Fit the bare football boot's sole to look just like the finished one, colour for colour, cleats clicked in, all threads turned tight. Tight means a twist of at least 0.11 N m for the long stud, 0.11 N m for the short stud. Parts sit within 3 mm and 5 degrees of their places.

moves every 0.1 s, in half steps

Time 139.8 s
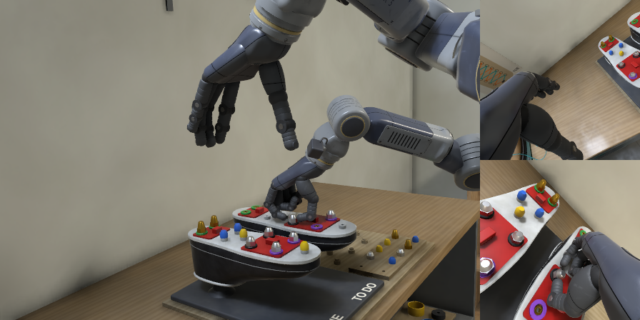C512 R521586489500600500412500547011t518528606i518566608m506544574r490540566l478539560e614563497 L502529405500600500577500437096t515512623i521394624m504394625r487393622l472396602e567499440

hold
R503498500500500500500
hold
hold
Rt500504500i500496500
Rt500505500i500495500
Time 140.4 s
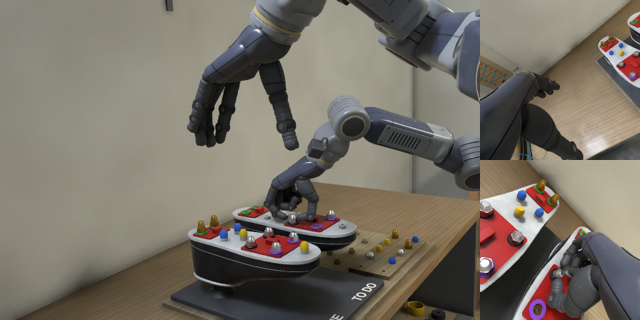C512 R521586489500600500411500547010t518529606i518565608m506544574r490540566l478539560e615563497 L502529405500600500577500437096t515512623i521394624m504394625r487393622l472396602e567499440

hold
Rt500498500i501495500
Ri501495500
Ri501495500
Rt500503498i500497498
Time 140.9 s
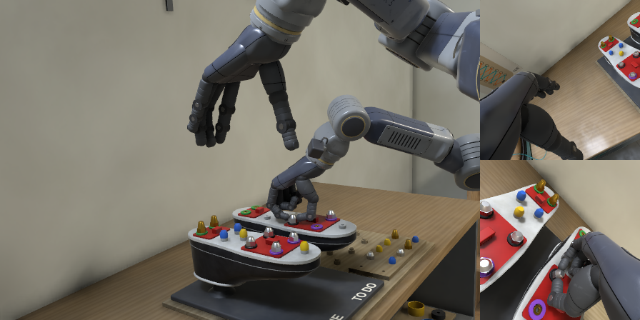C512 R521586490500600500412500547007t517529607i519558608m506544574r490540566l478539560e615563497 L502529405500600500577500437096t515512623i521394624m504394625r487393622l472396602e567499440

Rt501512495i502491494m500500498r500500498l501500498
Rt502519491i503485490m500500497r500500497
Rt503520489i504482488m500500497l501500497
R500500497500504500500t502521488i504479486m500500497r500500497
R500502497500532500500t502521487m500500497r500500497l501500498e481496494
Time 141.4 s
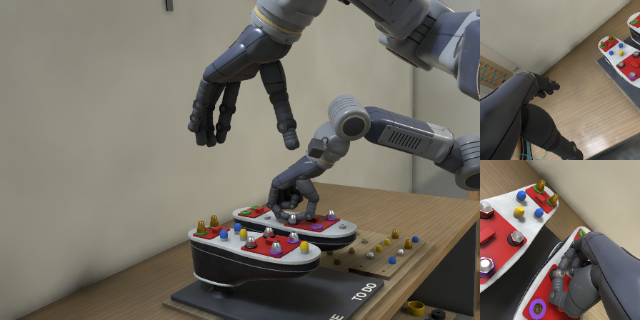C512 R521586489500600500412500548004t517532607i518558608m507544570r490540563l479539557e614563497 L502529405500600500577500437096t515512623i521394624m504394625r487393622l472396602e567499440

R501502499500562500500t503521487i505479485m500500497r500500497l500500498
R503502497500582500500m500500497r500500497l500500498
R503502497500592500500
R504502496500590500500m500500497r500501497l500501498e430482463
R504502496501578499500
